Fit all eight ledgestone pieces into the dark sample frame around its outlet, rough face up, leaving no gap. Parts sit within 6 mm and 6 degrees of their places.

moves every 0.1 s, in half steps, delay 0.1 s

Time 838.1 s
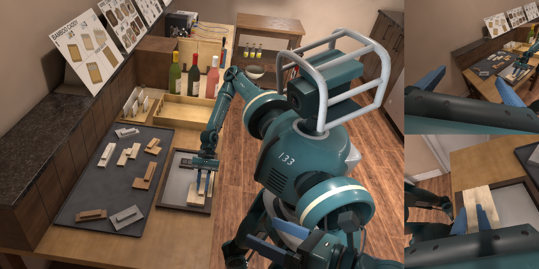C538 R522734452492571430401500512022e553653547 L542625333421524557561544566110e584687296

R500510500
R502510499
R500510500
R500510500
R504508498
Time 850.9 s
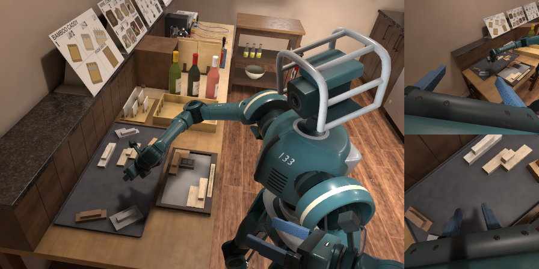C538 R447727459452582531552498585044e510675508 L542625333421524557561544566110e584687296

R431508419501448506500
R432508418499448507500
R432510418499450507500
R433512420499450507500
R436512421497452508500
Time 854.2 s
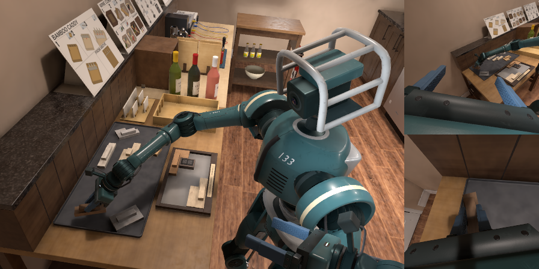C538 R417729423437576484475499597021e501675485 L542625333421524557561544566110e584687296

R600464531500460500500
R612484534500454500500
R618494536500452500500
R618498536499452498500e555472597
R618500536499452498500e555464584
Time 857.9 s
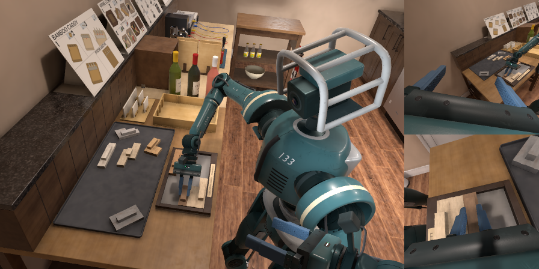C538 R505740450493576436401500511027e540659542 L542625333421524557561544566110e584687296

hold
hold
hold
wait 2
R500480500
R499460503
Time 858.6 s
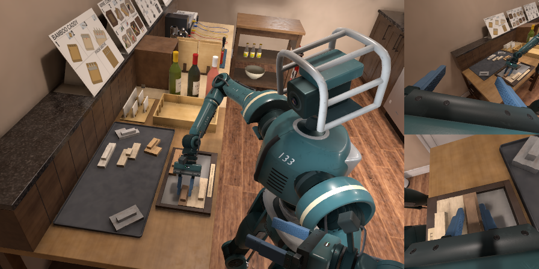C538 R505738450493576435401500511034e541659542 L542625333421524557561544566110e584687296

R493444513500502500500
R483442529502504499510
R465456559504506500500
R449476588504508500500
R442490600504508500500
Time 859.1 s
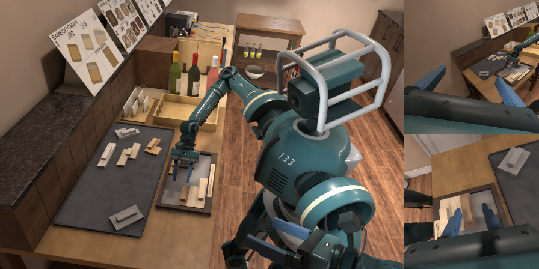C538 R499726459490577437401500515044e547652545 L542625333421524557561544566110e584687296

R441496603506508499500
R440500601506508499500
R440502601506510499500
R441504603506510499500
R443508602506510499500
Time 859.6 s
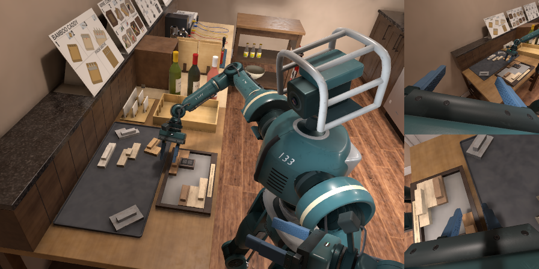C538 R483726487486580442403500523044e552648547 L542625333421524557561544566110e584687296

R440510601506510499500
R440512601506508499500
R443516598505508497500
R445518594505508497500e460518485
R452520581506508499500
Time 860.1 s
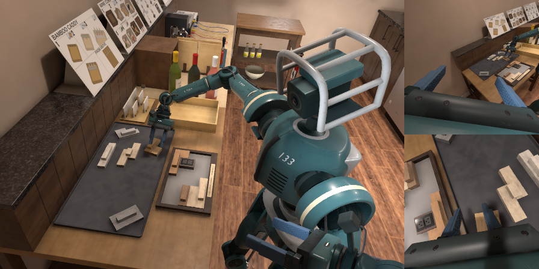C538 R468729514484583447405501530044e546652545 L542625333421524557561544566110e584687296

R460518566505508502500
R478526541
R490528516502502499500
R497520504
hold
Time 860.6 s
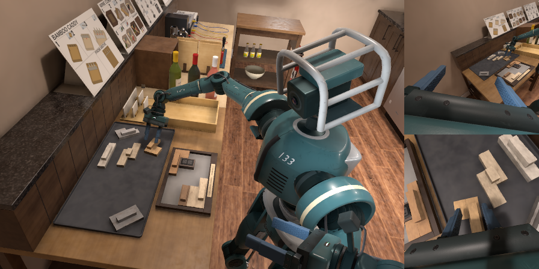C538 R461735526482584450406500534044e538657541 L542625333421524557561544566110e584687296

hold
R500500500
R500502500
R498514501
R500526500500500500494
R499528498
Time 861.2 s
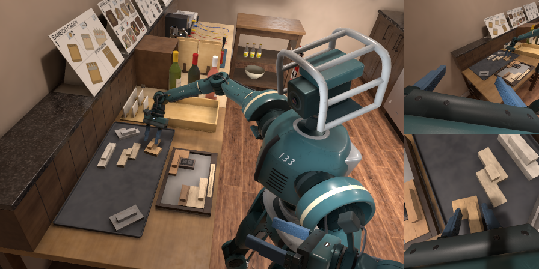C538 R461738526482585450406500534043e536658540 L542625333421524557561544566110e584687296

R500522500500500500487
R500516500
R500510500
hold
hold
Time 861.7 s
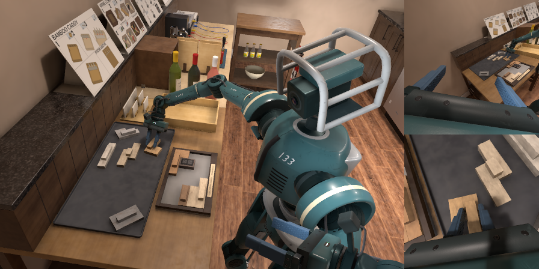C538 R461742526482585450406500534030e535660539 L542625333421524557561544566110e584687296

R500500500500500500470
hold
hold
hold
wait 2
R500484500
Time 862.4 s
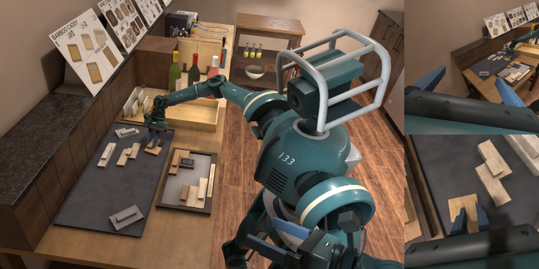C538 R461742526482585450406500534021e535660539 L542625333421524557561544566110e584687296

R500466500
R500442500
R504428500498504501500
R513434495498524501500
R525450492500544500500
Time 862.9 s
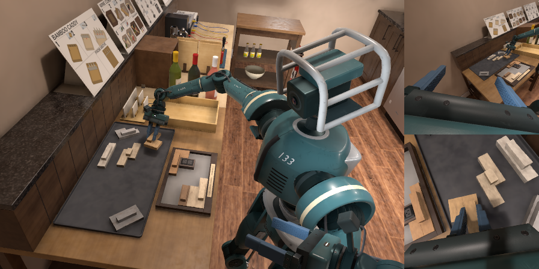C538 R462728526478584451409500542021e543653544 L541625333421524557561544566110e584687296

R534470487500554500500
R536484488498558501500
R537494490497558499500
R536496490497558499500e552470509
R533496490497554499500e541478506
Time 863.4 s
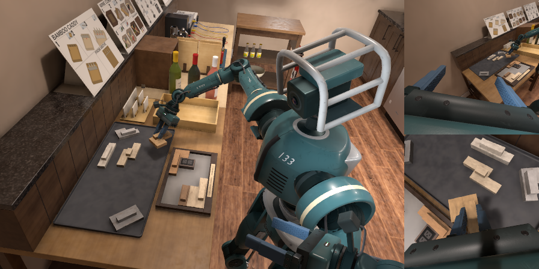C538 R470724524457585468438499579021e558644548 L542625333421524557561544566110e584687296

R531496491497548499500
R529496491497546499500
R532498492499546498500
R531496491499546498500
R534498491499550498500e519506501
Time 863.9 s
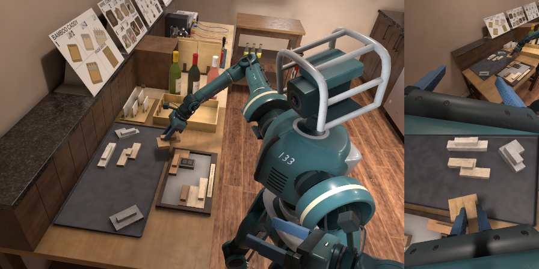C538 R478723521447584489478499598021e567638549 L542625333421524557561544566110e584687296

R537500494500556500500
R539498493500560500500
R541498492500560500500
R541500492498560501500
R543502491498560501500
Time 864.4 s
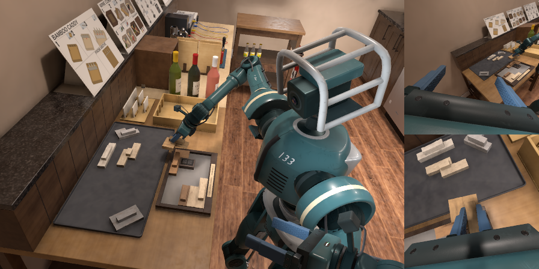C538 R489723519449584517531499595021e569640550 L542625333421524557561544566110e584687296

R545502490500558500500
R546502489501558497500
R546504489499560498500
R546504489499560498500
R548504488499560498500
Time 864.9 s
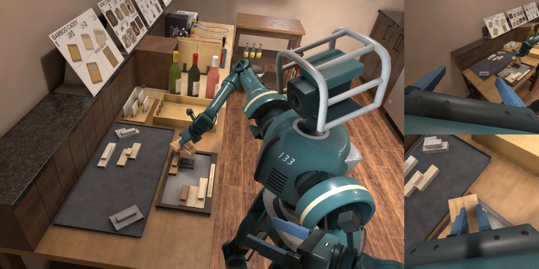C538 R502724516468584544579499561021e558646548 L542625333421524557561544566110e584687296

R548504488500558500500
R550506488502558499500
R549506486501558497500
R546508485499556498500
R543510487500552500500
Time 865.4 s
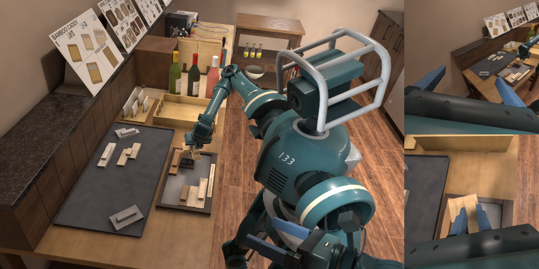C538 R515726513495584554599498511021e547651546 L542625333421524557561544566110e584687296

R533520490500540500500
R522530491500528500500
R511530494499514498500
R504524498
R502514499
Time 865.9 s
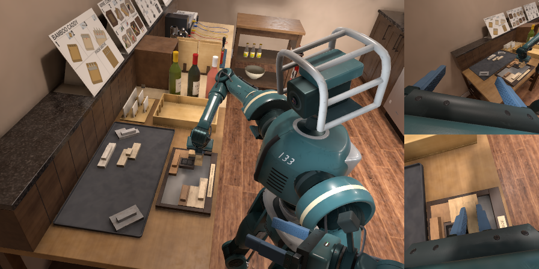C538 R520732511508584554599498489021e543654544 L542625333421524557561544566110e584687296

hold
R500500500501500502500
hold
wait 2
R498500501
R498504501500502500500
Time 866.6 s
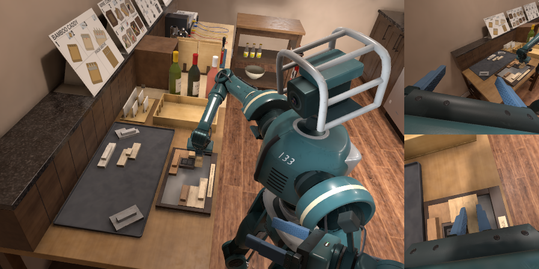C538 R520733511507584554599499489021e543655543 L542625333421524557561544566110e584687296

R500508500
R500510500
R500510500
R500510500
R499510498
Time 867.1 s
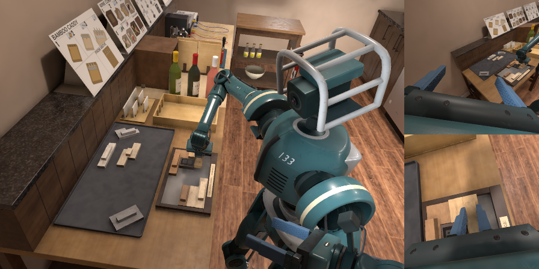C538 R520736511508584554599498488021e542656543 L542625333421524557561544566110e584687296

R500508500
R500508500
R500510500
R500508500
hold
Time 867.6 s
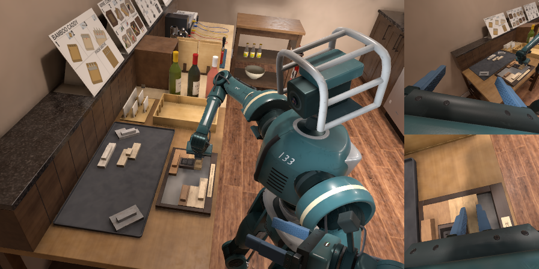C538 R520739511508584554599498488021e541657542 L542625333421524557561544566110e584687296

R500500500
hold
hold
R500500500500500500513
hold
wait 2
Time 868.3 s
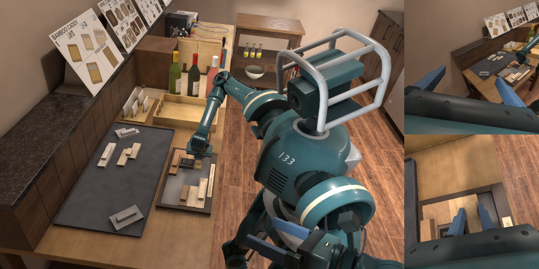C538 R520739512507583555599499488034e541657542 L542625333421524557561544566110e584687296

hold
hold
R500478500
R497456499500498500500
R483444498500488500500
R467442497503474501500
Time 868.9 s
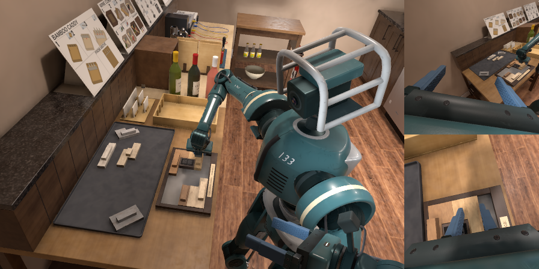C538 R519733511506584554599499490034e542655543 L542625333421524557561544566110e584687296

R447452494505458502500
R432462490507446501500
R424470488505442502500
R424472488505440502500
R426474487505440504500
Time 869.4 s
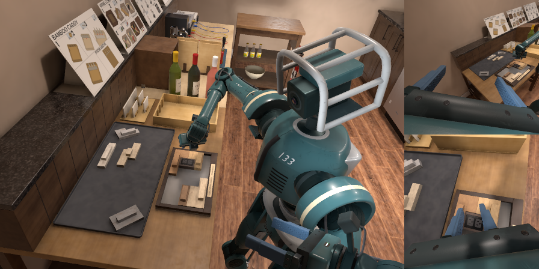C538 R501721509478581554592499539034e543653543 L542625333421524557561544566110e584687296

R425476485505440504500
R426476484505440504500
R426478484505440504500
R425480482503440505500
R427482482503440505500
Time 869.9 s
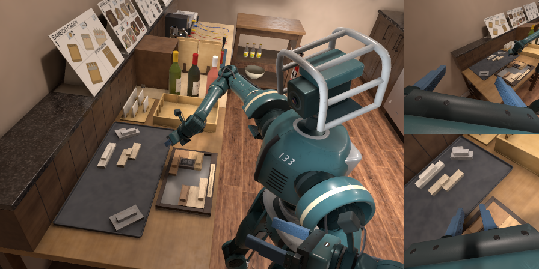C538 R481715504449578537558499582034e546650545 L542625333421524557561544566110e584687296

R431482480501440506500
R433484481501444506500
R444488484501452506500
R452492486498460505500
R466494491499470503500
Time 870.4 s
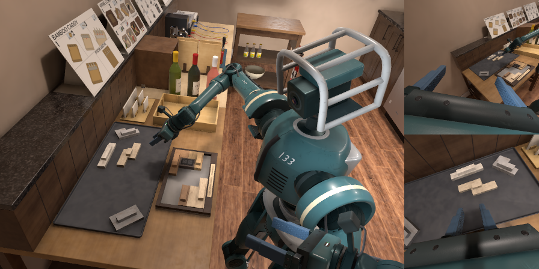C538 R465712500435575512517499599034e549649546 L542625333421524557561544566110e584687296

R478496493499478503500
R488498495
hold
hold
R500500500500500500500
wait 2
B498498501
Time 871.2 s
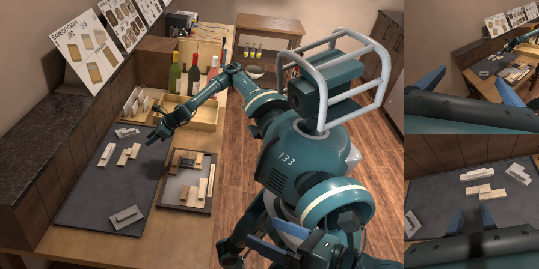C538 R461711499433574502503500600034e550648546 L542625333421524557561544566110e584687296

B496494502
B494488504
B492483506
B489480508
B486476509
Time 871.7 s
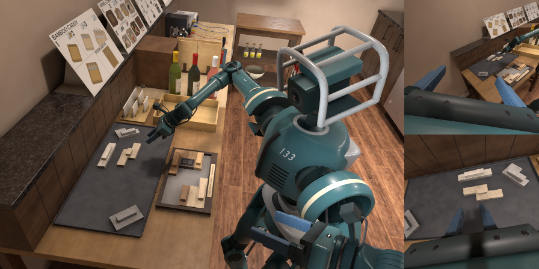C538 R462711504433574501502500600034e550648553 L545625339420524555560544567110e588687303

B485472511
B483469512
B482467513
B481465513
B480464514
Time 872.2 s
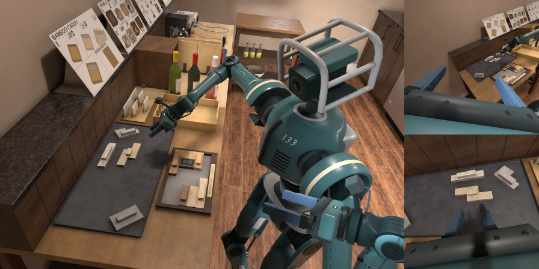C538 R463711515433574499498500600034e549648566 L553625354418524552557544569110e596687317

B480462514
B480462515
B480462515
B480463514
B481465513
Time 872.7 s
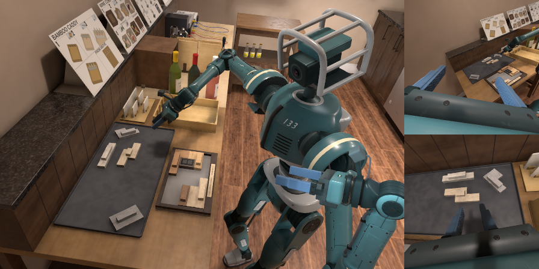C538 R463711530433574495492500600034e547648585 L562625374415524548553544572110e607687340

B482467512
B483470512
B485473511
B487476509
B490480507
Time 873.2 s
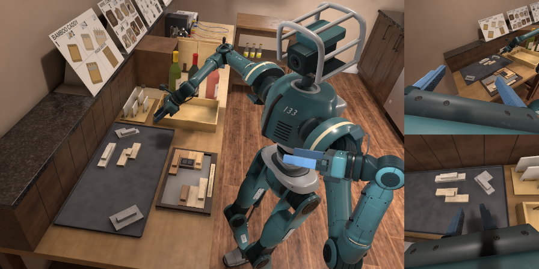C538 R464711542434574492488500599034e544648602 L569625391413524544550544575110e616687359

B492485506
B494490504
B496494502
hold
hold
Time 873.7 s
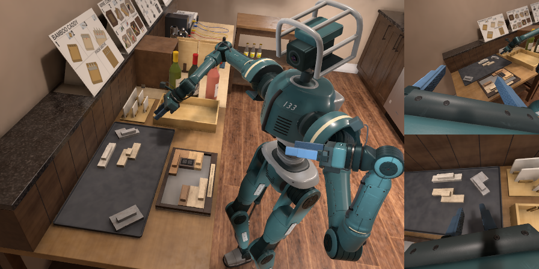C538 R464711547434574491486500599034e543648609 L571625397413524542549544575110e619687368

hold
hold
hold
hold
hold
R489502501500510500500
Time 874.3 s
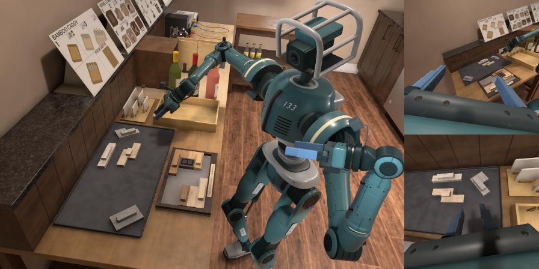C538 R463711547434574491486500599034e543648609 L571625397413524542549544575110e619687368

R478506505501520497540
R463510508502530495540
R455512510501538493540
R447516512499546494540
R441520513499554494537
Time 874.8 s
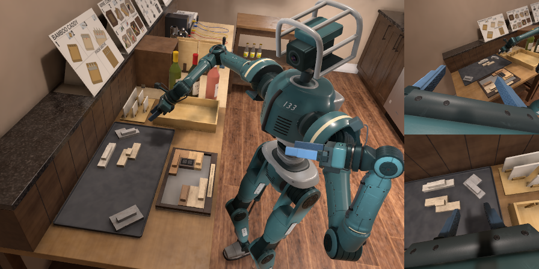C538 R455713548437577508512500599062e531654601 L571625397413524542549544575110e619687368

R438522512499556494500
R438524512498556492500
R440526511498556492500
R440528511497556495500
R442530510497554495500e447518411
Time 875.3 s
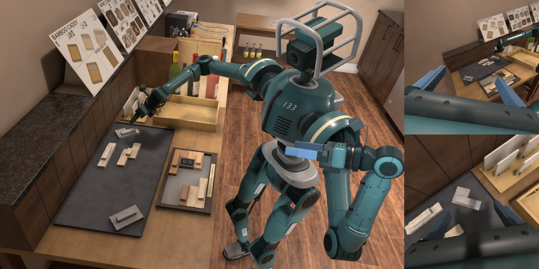C538 R440719551451581533556499583095e517660586 L571625397413524542549544575110e619687368

R444532509495552496500
R455538505496542497500
R470546502496528497500
R485544501499514498500
R495536503
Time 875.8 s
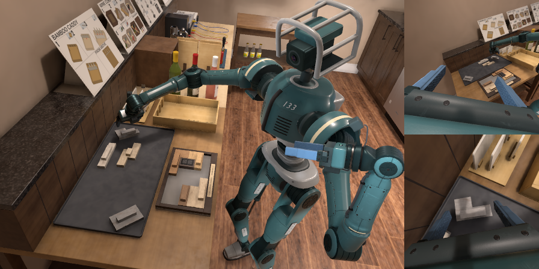C538 R427731553473584547585498552095e506667561 L571625397413524542549544575110e619687368

R499522503
hold
hold
hold
R500518500
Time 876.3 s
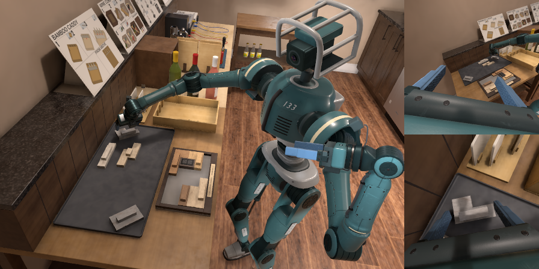C538 R427734553474584548586498551095e506668560 L571625397413524542549544575110e619687368

R500534500498500501494
R500534500
R500522500501500502489
R500514500
R500510500500500500500
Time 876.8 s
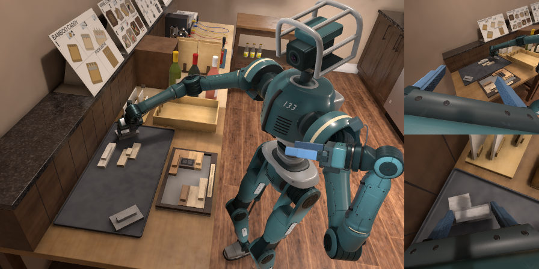C538 R427741554473584548586499551081e507671558 L571625397413524542549544575110e619687368

hold
hold
R499500498500500500477
hold
hold
